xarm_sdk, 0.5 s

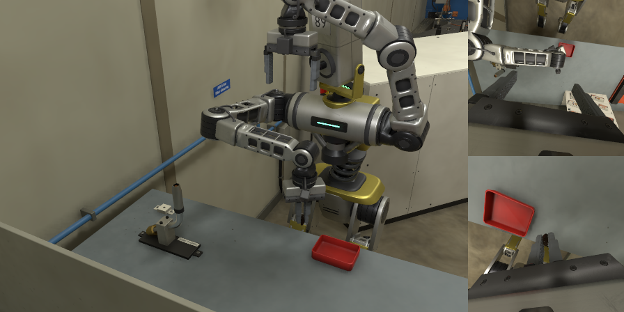R 330 27 114, 0 -1 -100, 65 -76 0, 11. L 341 -16 517, 0 0 -100, 0 100 0, 110. Base. Camera 1211 432 821, -72 -52 -46, -57 82 -4
right.set_servo_cartesian([329.5, 26.7, 114.3, 179.8, 0.3, 40.2])
right.set_gripper_position(83)
left.set_servo_cartesian([341.1, -15.5, 516.8, -180.0, 0.1, -180.0])
left.set_gripper_position(850)
base.move(0.0, 0.0, 0.0)

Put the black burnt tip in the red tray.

right.set_servo_cartesian([307.5, 123.7, 93.8, 180.0, 0.0, 40.2])
right.set_gripper_position(3)
left.set_servo_cartesian([340.8, -15.6, 516.9, -179.9, 0.1, -180.0])
